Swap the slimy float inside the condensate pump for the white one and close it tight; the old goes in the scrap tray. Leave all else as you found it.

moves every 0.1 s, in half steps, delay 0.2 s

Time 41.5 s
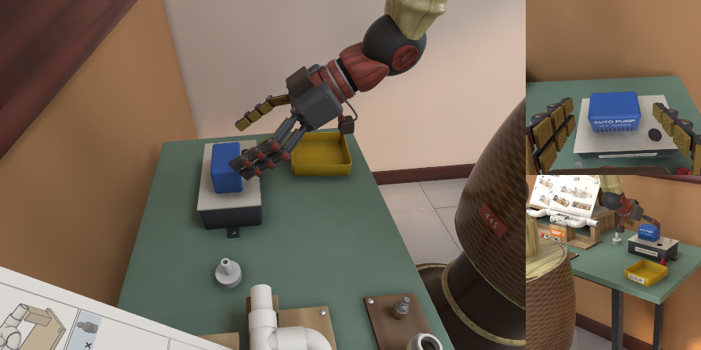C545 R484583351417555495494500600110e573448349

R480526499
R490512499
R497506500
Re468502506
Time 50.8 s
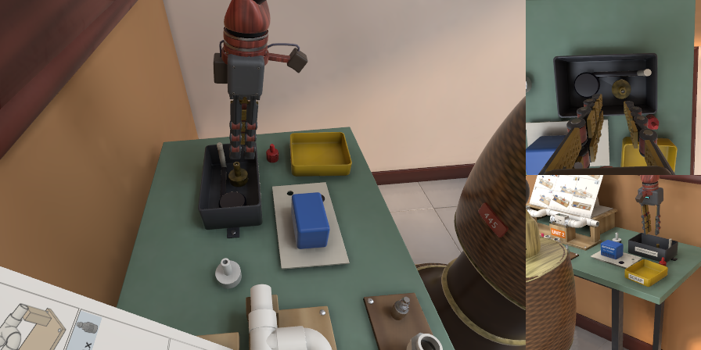C545 R483586362492600501492498600031e560445349

R496512505
hold
hold
R501496498
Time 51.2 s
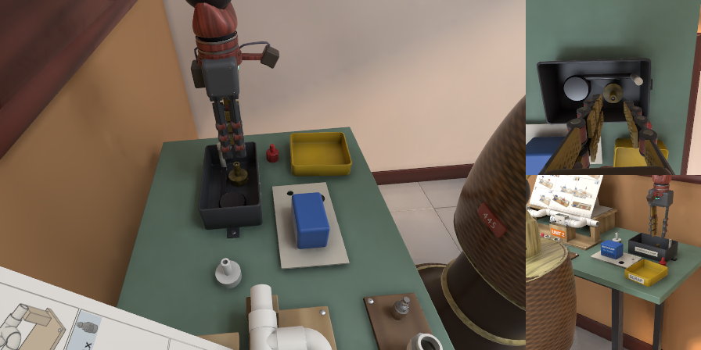C545 R480589365500600500492500600031e556449351

hold
hold
hold
hold
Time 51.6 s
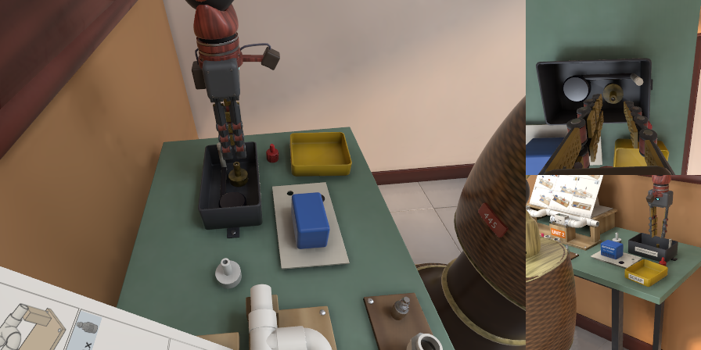C545 R480589364500600500492500600031e556449351

R503496497
hold
hold
hold
R501508498
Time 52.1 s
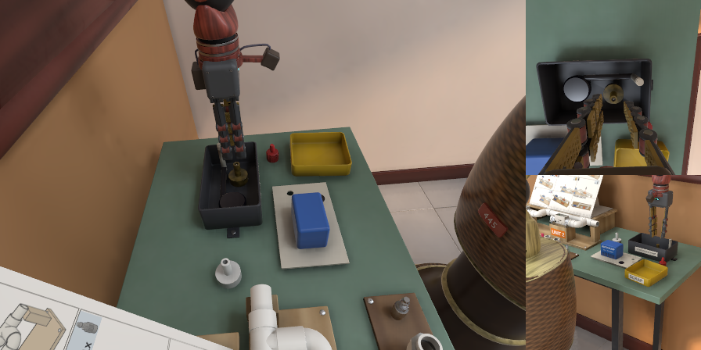C545 R480589364500600500492500600031e556449350

R501522498
R501544498
R500556500500500500500
R504556498
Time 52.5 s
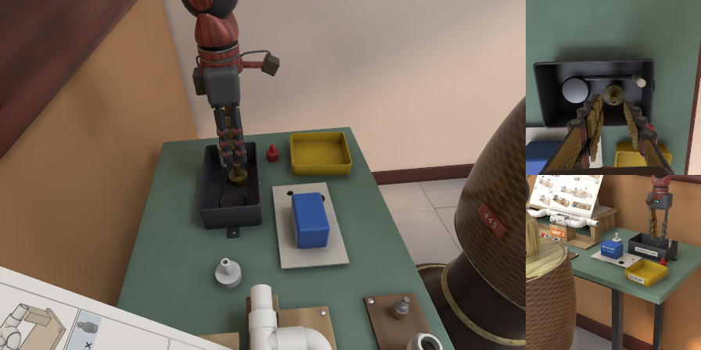C545 R480594364500600500492500600031e554452351

R503542500
R503524500
R503512500
hold
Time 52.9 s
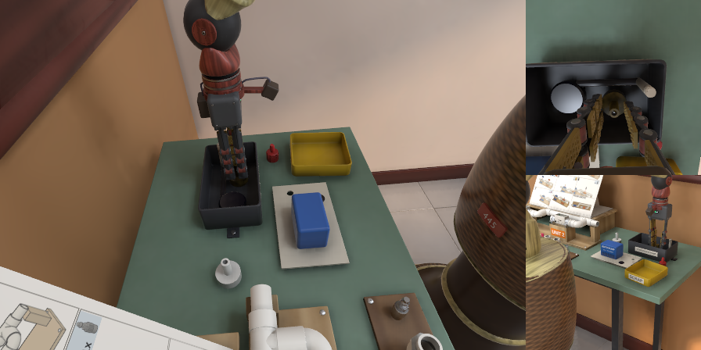C545 R480604364500600500492500600031e550458351

hold
hold
R503496497500500500468
hold
hold
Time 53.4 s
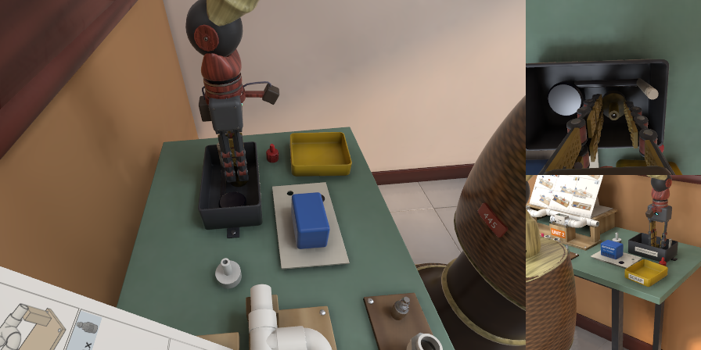C545 R480605364500600500492500600031e550459351

hold
hold
hold
hold
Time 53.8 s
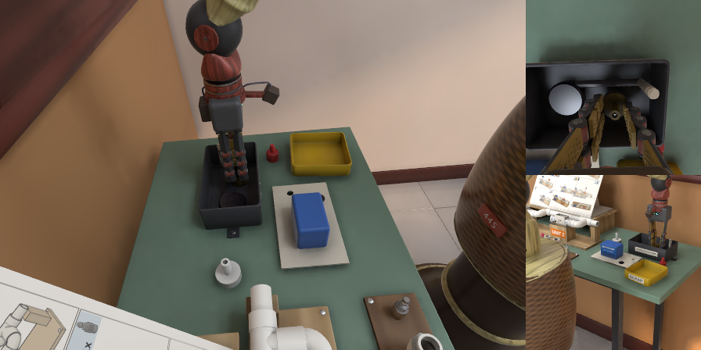C545 R480605364500600500492500600021e550459351

hold
R503496497
hold
hold
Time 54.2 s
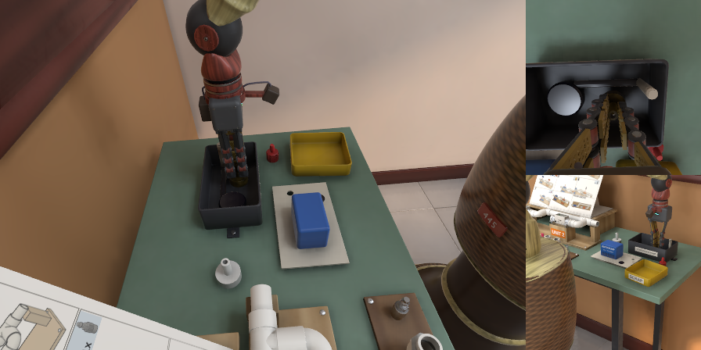C545 R480605364500600500492500600011e550459351

R503490497
R503482497
R503464497
R503446497
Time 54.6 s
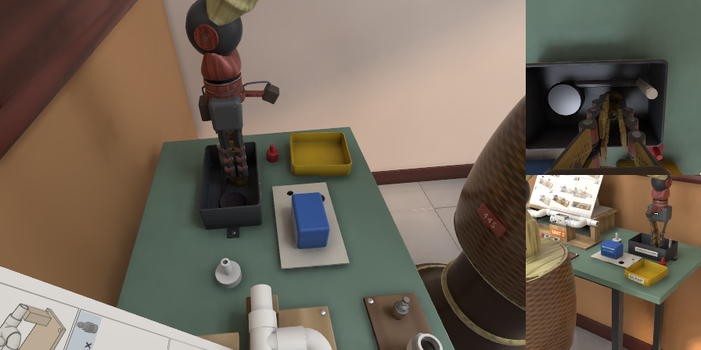C545 R480604364500600500492500600011e550458351

R503428497
R506422500
R520430504
R538444514
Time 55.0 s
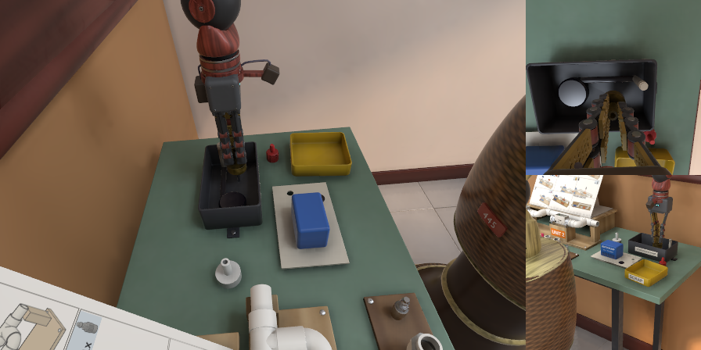C545 R480592364500600500492500600011e555450350

R564464524
R584480531
R599492536
R602494538
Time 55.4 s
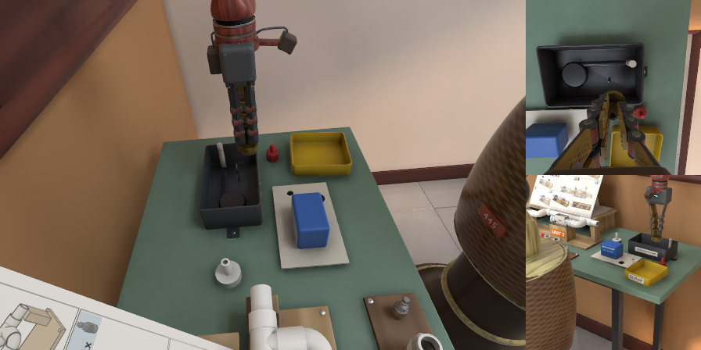C545 R492584368499600500492500600011e565441352

R603496537
R602498536
R596504533
R583514530
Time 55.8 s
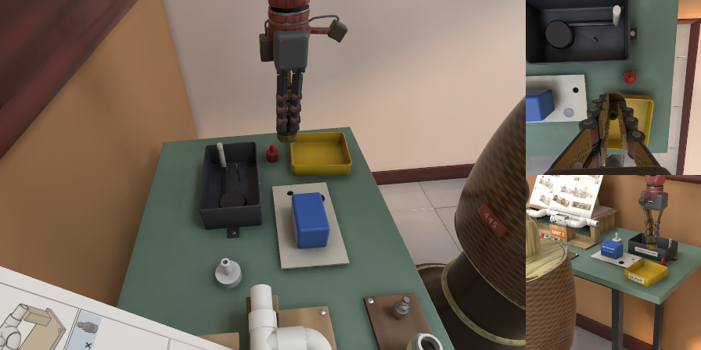C545 R512584376499600500492500600011e576434356

R561530521
R538540512
R517538504
R506526500
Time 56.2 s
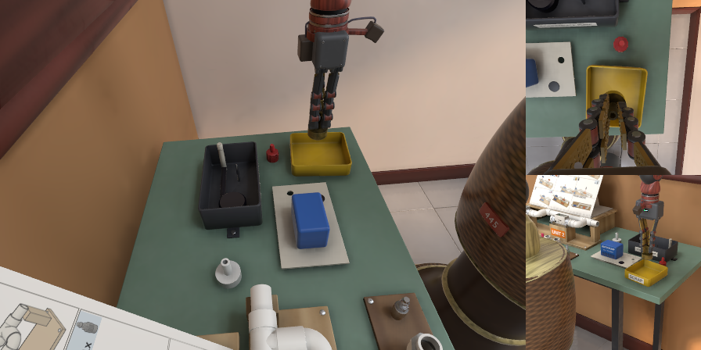C545 R525590381500600500492500600011e579434359

R501510498
hold
hold
R504506498
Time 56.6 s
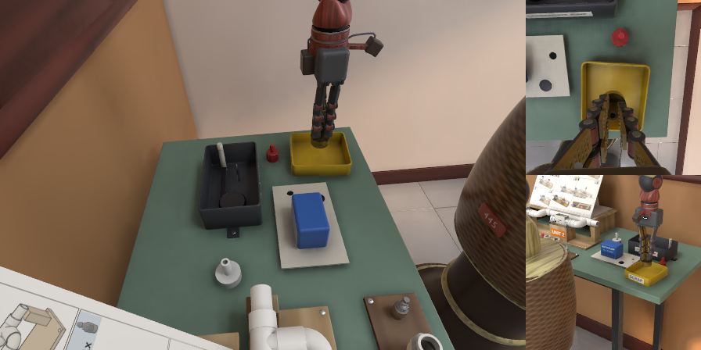C545 R526594381500600500492500600011e577436360

R501518498
R501534498
R501540498
R504538498
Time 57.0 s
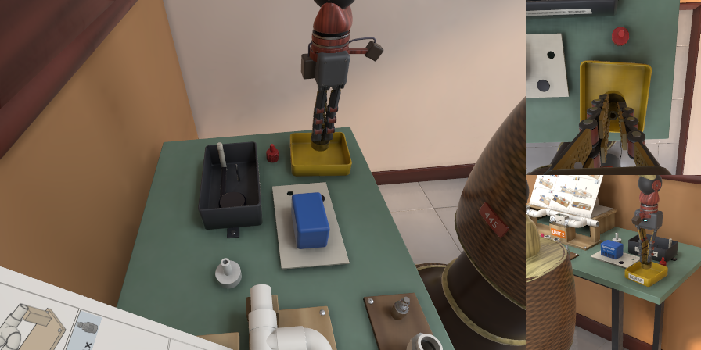C545 R526598381500600500492500600011e574439361

R504528498
R503516497
R503508497
hold
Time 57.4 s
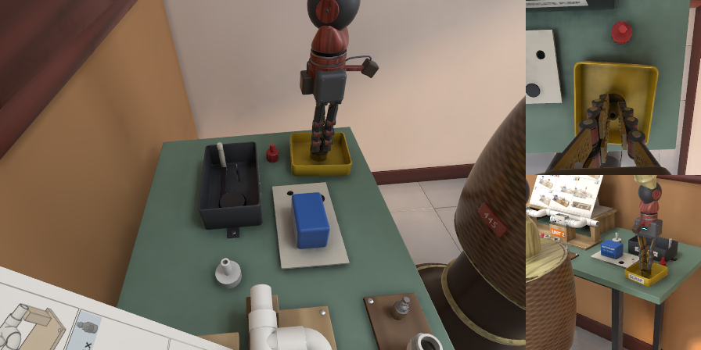C545 R526605381500600500492500600011e571443363

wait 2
R501496498500500500525
R501494498
hold
R503490500
R503480500
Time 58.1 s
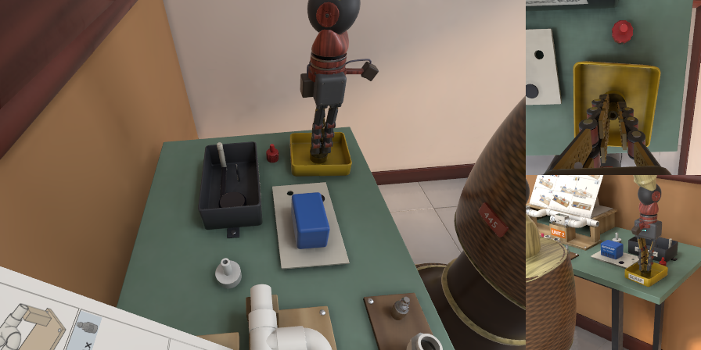C545 R526605381500600500492500600011e571443363

R501466498
R498444493
R493428483
R479432463
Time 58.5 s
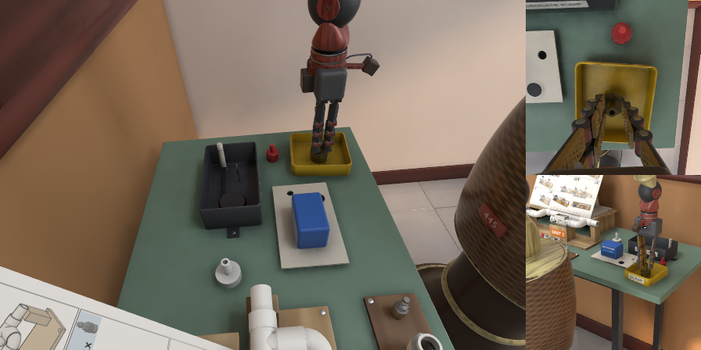C545 R526601381500600500492500600032e574439361

R466450441
R453476420
R443488408
R442498399
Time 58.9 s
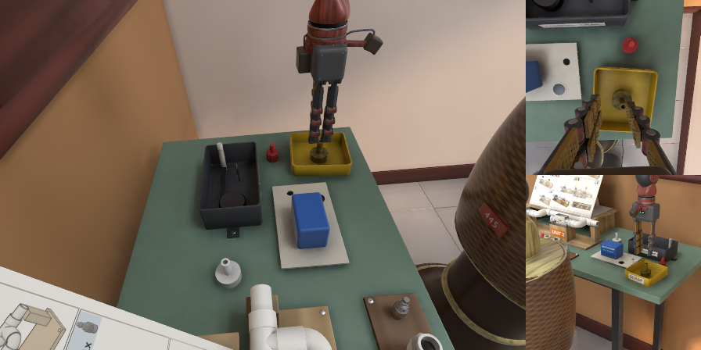C545 R521589372500600500492500600036e576434353

R440498398
R442498399
R441496401499502502500
R441498401
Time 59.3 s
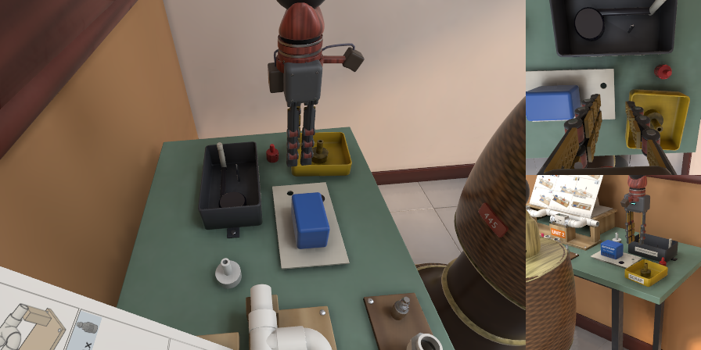C545 R508589352501600501492499600036e570437343

R442500399
R442498399
R442498402
R442500405
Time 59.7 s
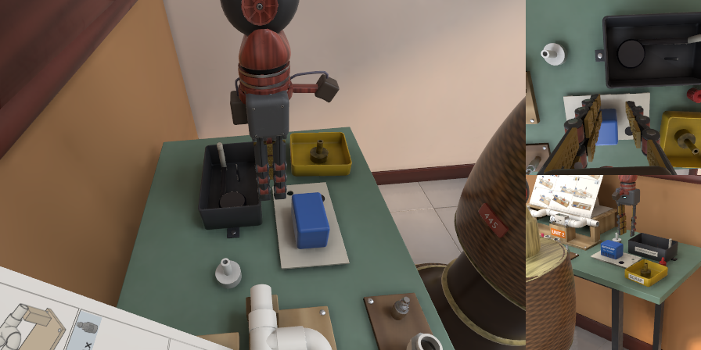C545 R495589332501600501493499600036e563442332

R446504410
R455512427
R469522447
R485526474
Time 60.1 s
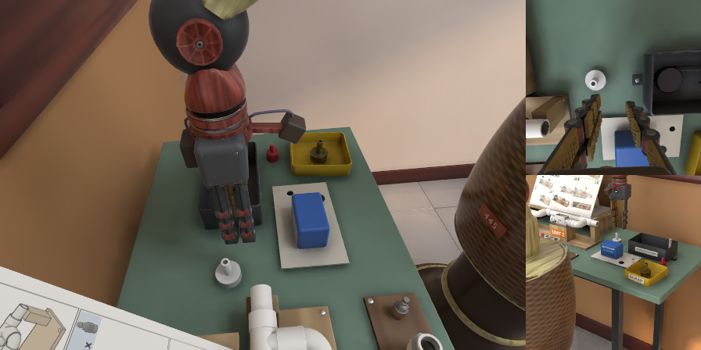C545 R483589313501600501493499600036e557449322

R495520493
hold
R503500503
hold
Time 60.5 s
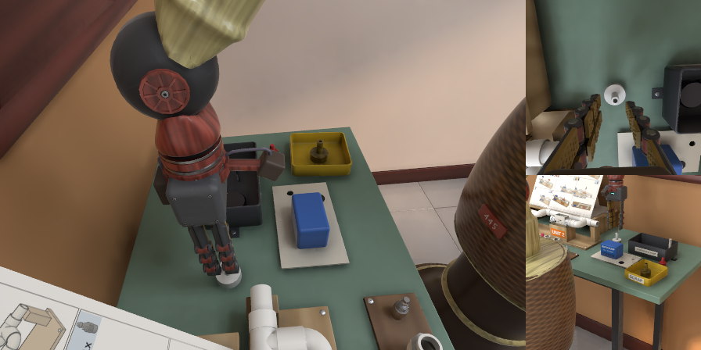C545 R480595307501600501493499600036e554453320

R502498501
hold
hold
R502498504
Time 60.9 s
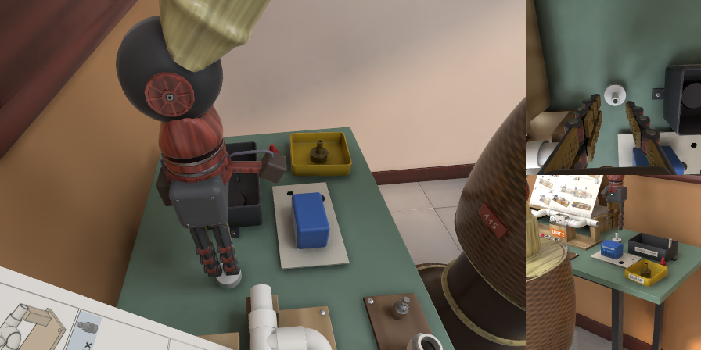C545 R480595307500600500493500600036e554453320

R500498506
hold
R502496504
R503496503
hold
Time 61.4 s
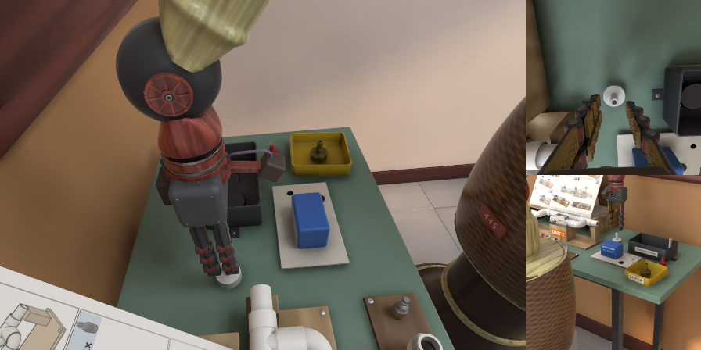C545 R479595308500600500493500600036e554453321

R502500501
R500508503
R500522503499500502500
R502536504
R502542504
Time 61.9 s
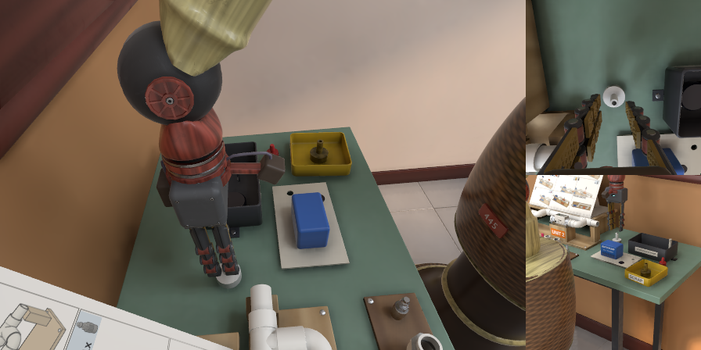C545 R479597308500600500493500600036e553454320

R502536504
R502522501
R503512503
R502502501
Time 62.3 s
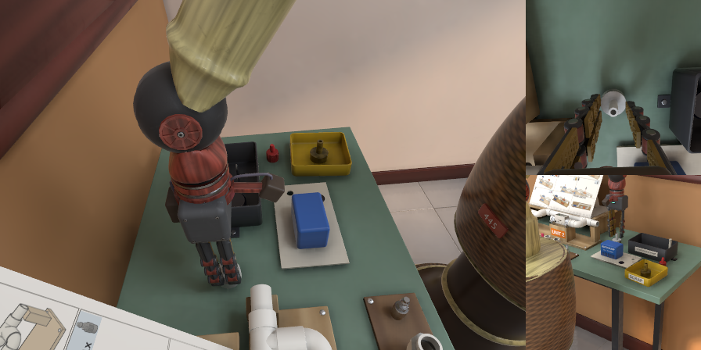C545 R479605308500600500493500600036e550459320

Re483508498
hold
hold
hold
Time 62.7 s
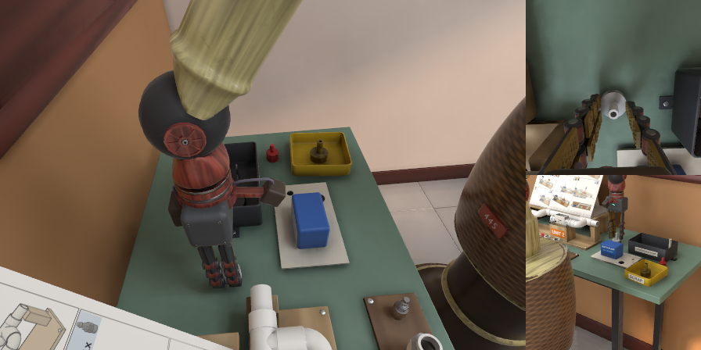C545 R479606308500600500493500600036e549459320

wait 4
R503496503500500500464
hold
hold
hold
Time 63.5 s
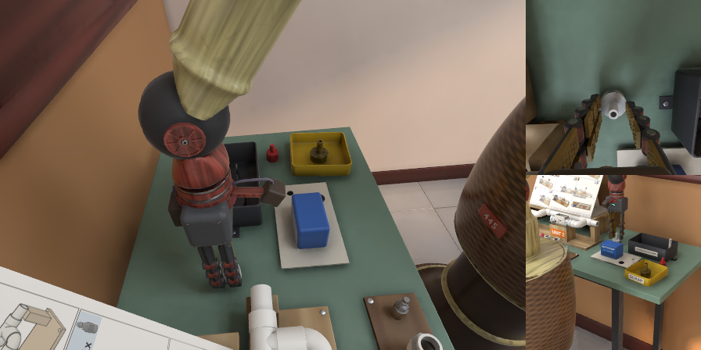C545 R479606308500600500493500600035e549459320

hold
hold
hold
hold
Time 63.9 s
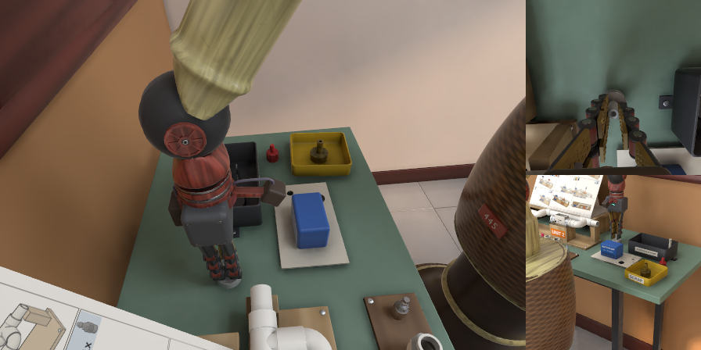C545 R479606308500600500493500600012e549459320

hold
hold
R502490501
R502480501
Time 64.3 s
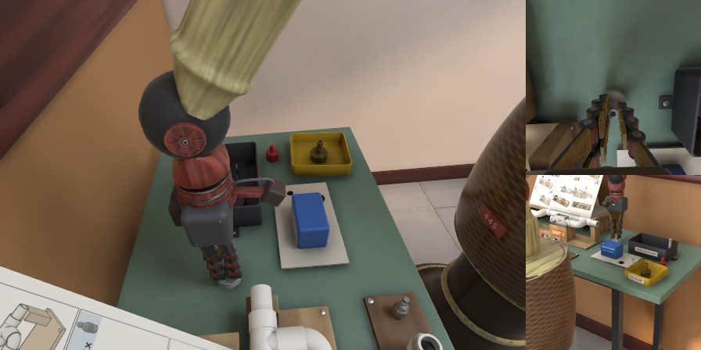C545 R479606308500600500493500600011e549459320

R502458501
R502434501
R500416506
R502414515
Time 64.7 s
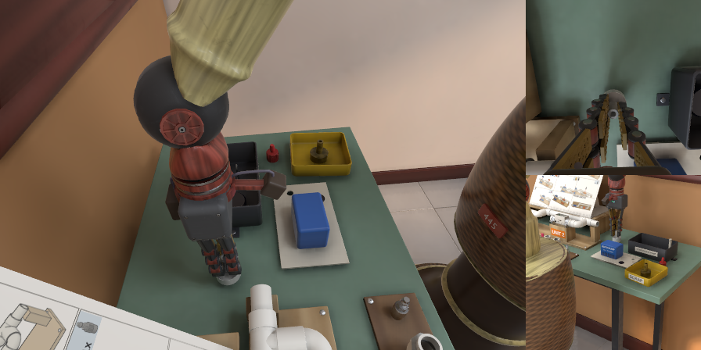C545 R479599308499600500493500600011e552454321

R503430537
R500450561
R500472585
R499488602
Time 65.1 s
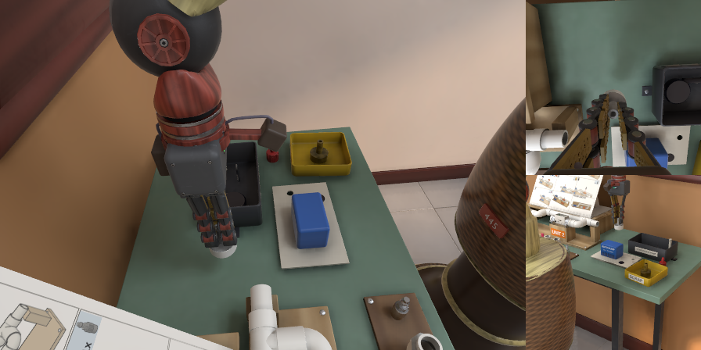C545 R480585314499600500493500600011e558446325

R501496612
R502496613
R502494613
R502496610
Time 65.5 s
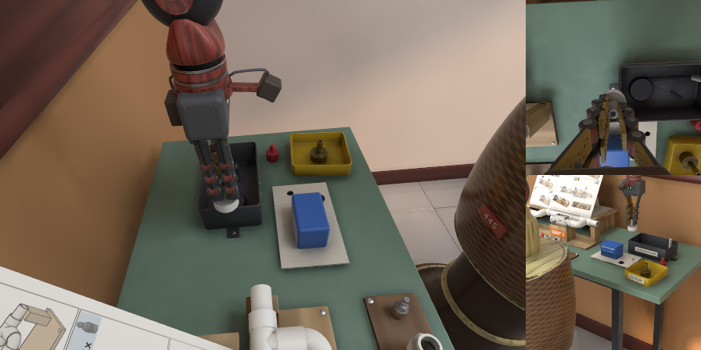C545 R479583336500600499493501600011e559445336

R502500605
R501506596
R502516576
R504528551
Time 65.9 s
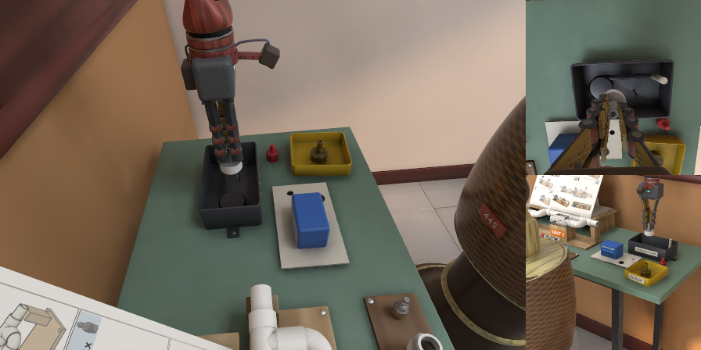C545 R480584357500600499493501600011e558446347

R502530525
R502524507
R503512500
R505504497
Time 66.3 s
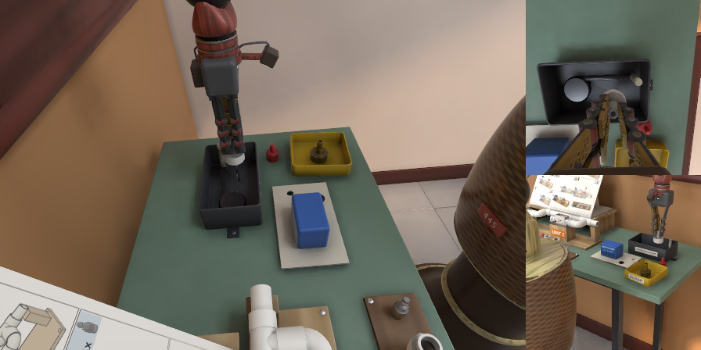C545 R479590365500600500493500600011e556450351

R504498498500500500500
hold
hold
hold
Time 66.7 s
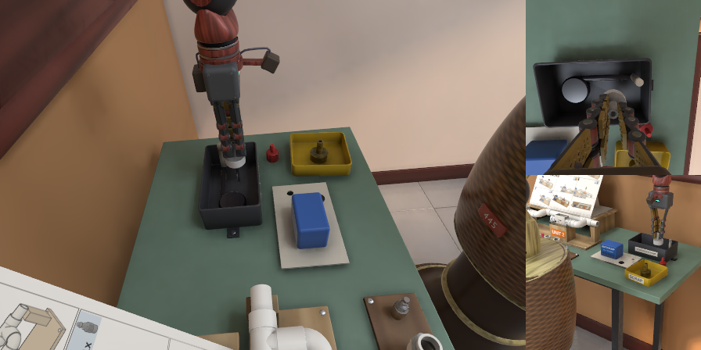C545 R480591365500600500493500600011e556451351

R501496498
R501496496
hold
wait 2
R503498500
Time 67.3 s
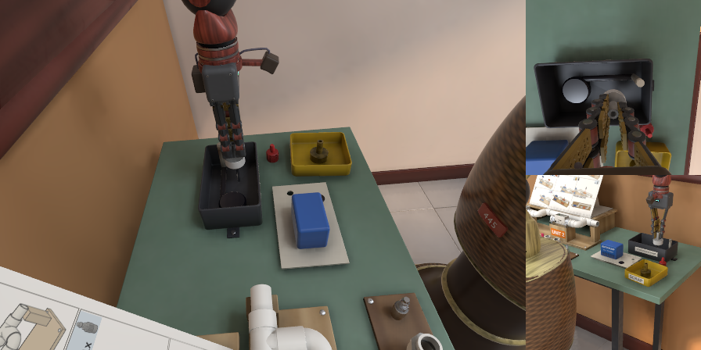C545 R480591364500600500493500600011e556451351

R504502501
R506508502
R504514501
R503522500
R503528500
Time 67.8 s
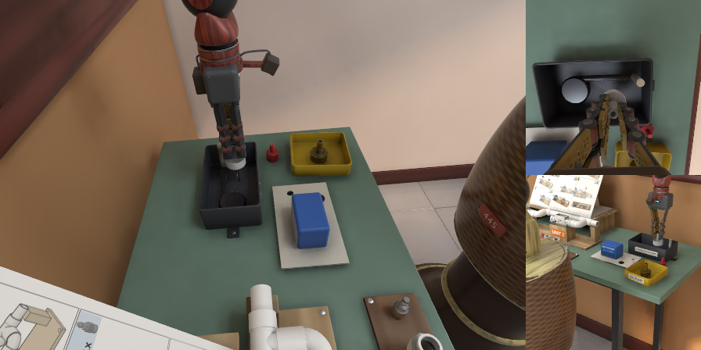C545 R480593365500600500493500600011e555452351

R503534500
R503538500
R501534498
R504526498
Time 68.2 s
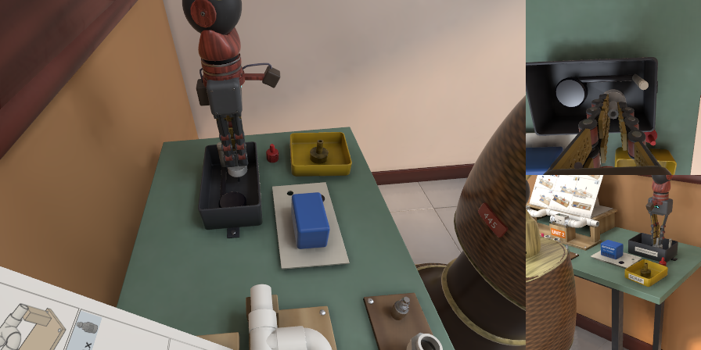C545 R480599365500600500493500600011e552456352

R504514498
R503506500
R501500498
hold
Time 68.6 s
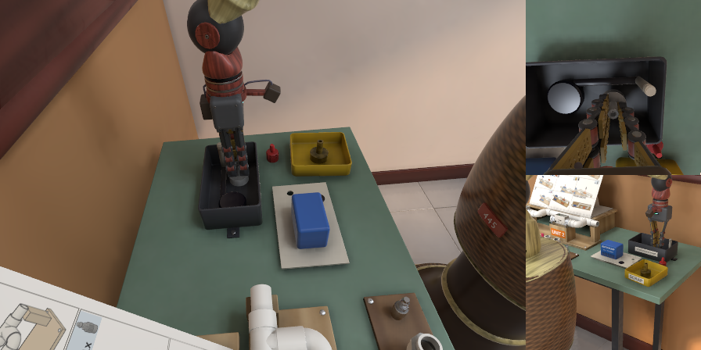C545 R480605365500600500493500600011e550459352

hold
R503498500500500500540
R503498500500500500540
R503496500500500500540
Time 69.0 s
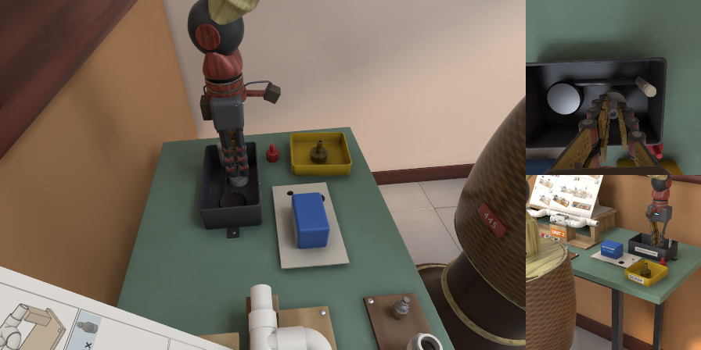C545 R480605365500600500493500600011e550459352

R503492500500500500540
R501482498500500500540
R501468498500500500540
R503446497502500501540
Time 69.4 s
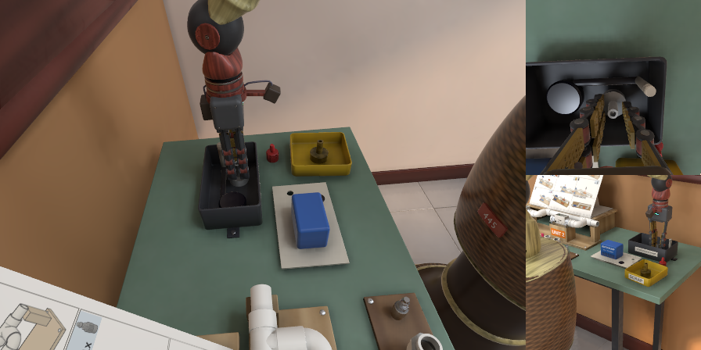C545 R480604365500600500493500600034e551458352

R507428495500500503540
R515426489501500508540
R523436480502500515540
R536458468503500524538
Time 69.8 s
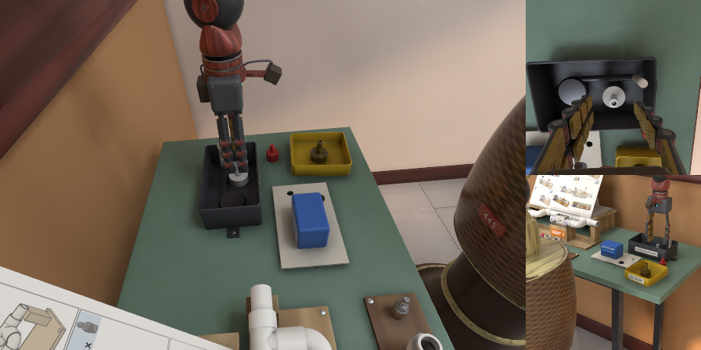C545 R481592364497600500493500600070e557449350

R547476459505500531500
R554490454504500535500
R552492452503500537500
R552494452500500537500
